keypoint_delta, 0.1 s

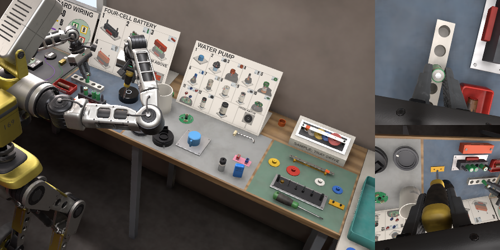R -112 1085 1453, -15 94 30, -96 -20 17, 29. L -332 1321 1764, 31 94 -15, -46 0 -89, 17. Base. Camera 1381, 7 67 74, 99 -11 0

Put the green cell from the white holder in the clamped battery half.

R500500500472493505528505495 L500490500508501515492501485 B500500500
